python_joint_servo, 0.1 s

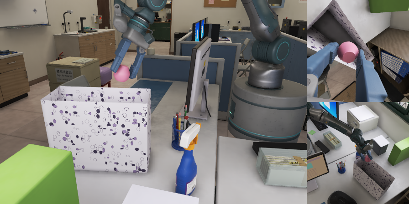R joints -43 35 78 -1 36 88, 583 519 365, 38 35 -86, 59 62 52, 52. Torso joints 244. Camera 272 1189 543, 25 -89 -37, -96 -27 1
arm.servo_j([-0.757, 0.611, 1.361, -0.010, 0.621, 1.528])
arm.gripper.move(0.052)
torso.move(0.244)

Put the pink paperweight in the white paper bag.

arm.servo_j([-0.743, 0.698, 1.238, -0.054, 0.687, 1.570])
arm.gripper.move(0.042)
